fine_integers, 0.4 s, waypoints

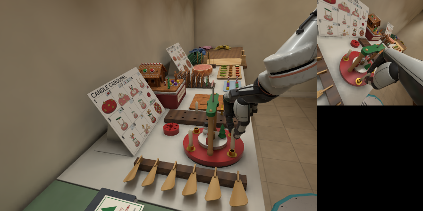R 542 -38 128, 1 -8 -100, 16 -98 8, 1, tips 21 50 177, 23 81 178, 9 64 89, -14 61 79, -31 60 72. Base. Camera 767 499 485, 3 -91 -41, -100 1 -10
54214,-3793,12801,30520,2418,82,87,2139,5014,17651,2279,8058,17818,943,6403,8935,-1432,6129,7936,-3126,5952,7203,0,0,0

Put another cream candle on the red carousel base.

54214,-3793,12601,30480,2422,61,0,2156,5759,17460,2369,7415,17599,937,6408,8930,-1453,6170,7897,-3069,5948,7207,-70,-51,0
